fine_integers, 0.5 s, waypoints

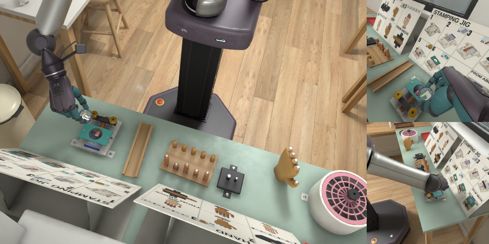R 462 -248 110, -13 35 -93, 93 37 1, 22, tips 15 21 124, 15 71 125, 6 45 63, -10 43 56, -22 42 51. Base. Camera 909 142 942, -53 -10 -84, -29 95 7
46195,-24812,11045,-15730,-23373,-3168,2205,1461,2086,12426,1515,7104,12492,640,4477,6269,-1017,4250,5612,-2177,4160,5103,0,0,0

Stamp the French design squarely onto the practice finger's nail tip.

43926,-27444,10664,-22302,-23853,1831,706,1595,3472,12134,1676,5777,12167,638,4480,6261,-1055,4201,5591,-2134,4160,5091,1,1,-1
